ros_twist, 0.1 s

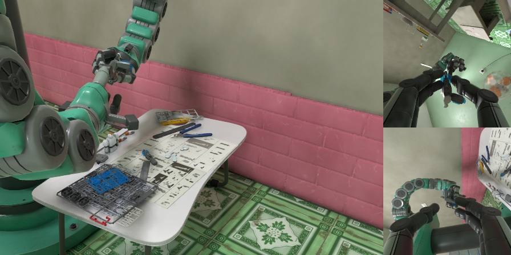R 455 -296 589, -4 100 0, -14 -1 -99, 27, tips 0 -22 145, 12 21 147, -12 21 147. L 398 -158 569, 5 -100 0, 87 4 -50, 12, tips 0 15 146, 12 -14 147, -12 -14 147. Camera 705 -923 835, -13 88 -45, 99 15 0

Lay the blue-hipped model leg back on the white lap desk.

right_twist: {linear: {x: 0.006, y: -0.013, z: 0.001}, angular: {x: 0.00, y: 0.00, z: 0.00}}
right_gripper: {position: 0.027}
right_thumb: {thumb_x: 0.000, thumb_y: 0.000, thumb_z: 0.000}
right_index: {index_x: 0.000, index_y: 0.000, index_z: 0.000}
right_middle: {middle_x: 0.000, middle_y: 0.000, middle_z: 0.000}
left_twist: {linear: {x: -0.169, y: 0.101, z: -0.068}, angular: {x: 0.37, y: 0.02, z: -0.90}}
left_gripper: {position: 0.000}
left_thumb: {thumb_x: 0.000, thumb_y: -0.012, thumb_z: -0.008}
left_index: {index_x: 0.000, index_y: 0.012, index_z: -0.001}
left_middle: {middle_x: 0.000, middle_y: 0.019, middle_z: -0.012}
